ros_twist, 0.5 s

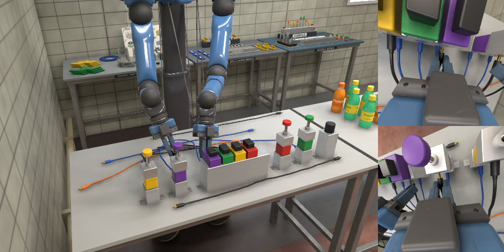R 637 -256 1009, 42 21 -88, -1 -97 -23, 12. L 634 -123 960, 42 -22 -88, -1 -97 24, 12. Base. Camera 1565 -521 1629, -83 30 -47, 35 94 -2

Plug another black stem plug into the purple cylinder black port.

right_twist: {linear: {x: 0.015, y: 0.000, z: 0.000}, angular: {x: 0.00, y: 0.00, z: 0.00}}
right_gripper: {position: 0.000}
left_twist: {linear: {x: 0.017, y: 0.000, z: 0.001}, angular: {x: 0.00, y: 0.00, z: 0.00}}
left_gripper: {position: 0.000}
cmd_vel: {linear: {x: 0.000, y: 0.000}, angular: {z: 0.000}}
